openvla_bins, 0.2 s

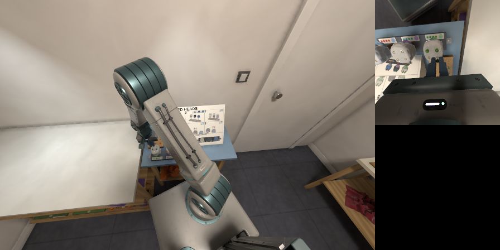R -224 123 790, 4 60 80, -99 10 -3, 7. Camera 816, 0 -66 -75

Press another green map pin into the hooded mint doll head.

128 133 134 128 128 128 1
